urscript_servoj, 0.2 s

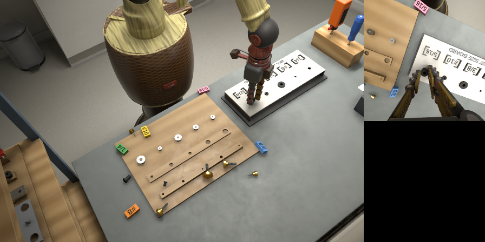R joints -22 18 25 104 0 33 -9, 511 193 80, -1 0 -100, -51 86 0, 22. Torso joints 256. Base. Camera 1026 -256 891, -55 19 -81, 45 89 -9
servoj([-0.3795, 0.3225, 0.4310, 1.8124, 0.0044, 0.5764, -0.1549])
rq_move(213)
set_torso([0.256])
set_base([0.000, 0.000, 0.0000])

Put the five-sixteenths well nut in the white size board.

servoj([-0.3788, 0.3305, 0.4358, 1.8094, 0.0048, 0.5665, -0.1558])
rq_move(217)
